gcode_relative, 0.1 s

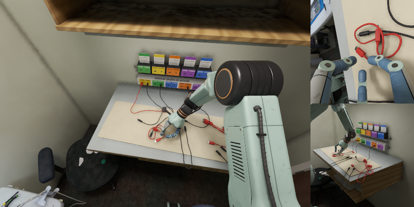R 395 214 876, -39 49 -78, 48 -61 -63, 27, tips 0 -21 147, 19 10 147, -18 11 146. Base. Head 8 50. Camera 46 221 1554, 64 9 -77, 14 -99 0

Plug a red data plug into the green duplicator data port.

G91 G1 X-1.5 Y2.6 Z-1.3 A0.9 B0.7 C-0.3 S26.8
